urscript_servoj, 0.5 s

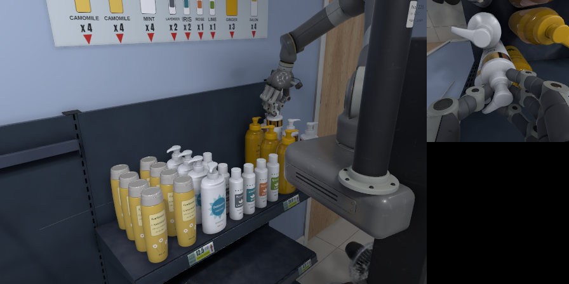R joints 54 48 50 87 -50 59 -112, 699 -193 296, 23 9 -97, -15 99 6, 24, tips 0 -21 174, 30 21 178, 0 26 179, -30 6 173. Torso joints 892. Base. Camera -368 568 601, 86 -38 -33, -41 -91 -3
servoj([0.9343, 0.8459, 0.8813, 1.5141, -0.8804, 1.0233, -1.9473])
rq_move(215)
set_thumb([0.000, -0.021, 0.174])
set_index([0.030, 0.021, 0.178])
set_middle([0.000, 0.026, 0.179])
set_ring([-0.030, 0.006, 0.173])
set_torso([0.892])
set_base([0.000, 0.000, 0.0000])

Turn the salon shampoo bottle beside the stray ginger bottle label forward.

servoj([0.9549, 0.7811, 0.9407, 1.4604, -0.8514, 1.1747, -2.1269])
rq_move(240)
set_thumb([0.000, 0.000, 0.165])
set_index([0.030, 0.005, 0.171])
set_middle([0.000, 0.001, 0.170])
set_base([0.000, 0.000, 0.0001])
